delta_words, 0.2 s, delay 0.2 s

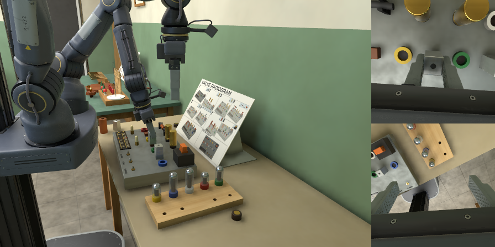R -24 165 685, 0 100 1, 1 1 -100, 110. L -134 433 1026, 23 97 9, 33 0 -94, 27. Base. Camera 538, 0 35 94, 100 -1 0

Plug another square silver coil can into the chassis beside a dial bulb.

R right 0 L down 6 close 9 B500500500
